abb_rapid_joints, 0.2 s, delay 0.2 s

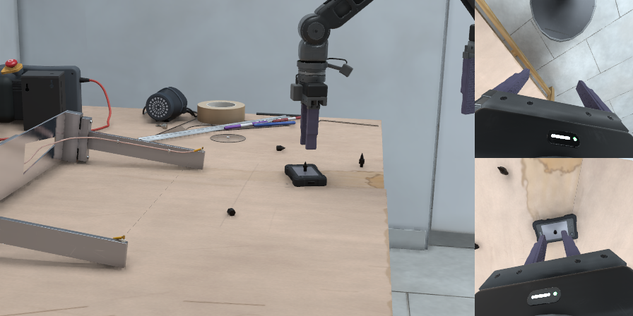R joints 58 13 13 104 -22 50 -8, 348 -548 89, 1 -1 -100, 42 91 -1, 36. L joints -52 18 -19 102 -11 73 37, 418 11 262, 0 0 -100, 0 100 0, 110. Torso joints 497. Camera 1532 817 518, -56 -79 -25, -81 58 1
T_ROB_R: MoveAbsJ [58.2,13.0,12.8,104.4,-22.3,49.5,-8.5], vmax, fine, tool0;
T_ROB_R: g_MoveTo 35.7;
T_ROB_L: MoveAbsJ [-51.7,18.4,-19.3,101.5,-11.2,72.5,37.2], vmax, fine, tool0;
T_ROB_L: g_MoveTo 110.0;
Set_torso [497.4];

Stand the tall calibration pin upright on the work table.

T_ROB_R: MoveAbsJ [63.6,4.4,10.5,111.7,-17.0,48.6,-20.9], vmax, fine, tool0;
